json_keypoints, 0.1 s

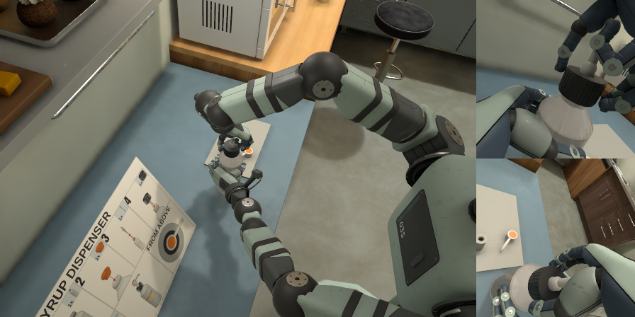R 508 -308 197, 14 8 -99, -89 -42 -16, 51, tips 13 7 104, 20 71 106, 5 70 105, -8 35 48. L 508 -307 129, -16 -93 -34, -99 17 0, 65, tips 13 -1 104, 17 -78 105, 3 -79 105, -10 -79 102. Base. Camera 462 347 989, 2 -62 -79, -99 -12 7
{"right": {"points": [490.9, -317.6, 315.6, 539.2, -293.5, 202.7, 476.1, -323.4, 191.5], "thumb": [13.4, 7.2, 104.1], "index": [20.3, 70.6, 105.7], "middle": [5.3, 70.4, 105.4], "ring": [-8.3, 35.2, 47.7]}, "left": {"points": [527.3, -196.0, 169.4, 466.2, -300.2, 129.1, 550.2, -314.7, 129.2], "thumb": [12.8, -0.9, 104.4], "index": [17.4, -78.3, 105.3], "middle": [3.3, -79.1, 105.3], "ring": [-10.4, -78.5, 101.8]}, "base": [0.0, 0.0, 0.000]}

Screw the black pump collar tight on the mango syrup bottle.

{"right": {"points": [496.3, -326.1, 315.4, 529.0, -279.9, 203.2, 485.3, -339.6, 190.9], "thumb": [12.4, 5.5, 104.1], "index": [20.2, 72.9, 105.6], "middle": [5.2, 73.3, 105.3], "ring": [-8.3, 33.6, 52.9]}, "left": {"points": [527.3, -195.8, 169.5, 473.5, -301.3, 129.4, 542.8, -313.2, 129.3], "thumb": [13.6, -26.1, 102.8], "index": [16.7, -63.8, 105.5], "middle": [3.5, -71.4, 105.1], "ring": [-10.1, -73.8, 102.0]}, "base": [0.0, -0.1, 0.000]}
